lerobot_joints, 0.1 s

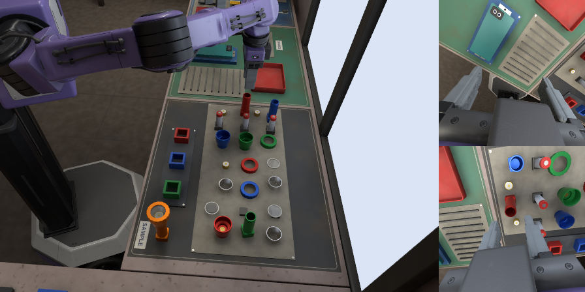R joints 111 30 59 76 86 91 -149, 595 -191 140, 0 0 -100, -34 -94 0, 41. L joints 137 -3 25 70 8 -83 50, 581 82 230, 0 0 -100, 0 -100 0, 94. Torso joints 682. Base. Camera 224 -873 722, 26 60 -75, 94 -35 4
{"right_j1.pos": 111.4, "right_j2.pos": 30.4, "right_j3.pos": 59.1, "right_j4.pos": 76.2, "right_j5.pos": 86.1, "right_j6.pos": 91.3, "right_j7.pos": -149.4, "right_grip.pos": 44, "left_j1.pos": 136.8, "left_j2.pos": -2.8, "left_j3.pos": 25.5, "left_j4.pos": 69.8, "left_j5.pos": 7.6, "left_j6.pos": -82.9, "left_j7.pos": 50.4, "left_grip.pos": 100, "t1.pos": 681.9, "forward.pos": 0.0, "left.pos": 0.0, "turn_left.pos": 0.0}

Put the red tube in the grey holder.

{"right_j1.pos": 111.0, "right_j2.pos": 30.5, "right_j3.pos": 59.2, "right_j4.pos": 76.4, "right_j5.pos": 85.9, "right_j6.pos": 90.7, "right_j7.pos": -148.9, "right_grip.pos": 44, "left_j1.pos": 136.8, "left_j2.pos": -2.8, "left_j3.pos": 25.5, "left_j4.pos": 69.7, "left_j5.pos": 7.6, "left_j6.pos": -83.0, "left_j7.pos": 50.4, "left_grip.pos": 100, "t1.pos": 681.9, "forward.pos": 0.0, "left.pos": 0.0, "turn_left.pos": 0.0}
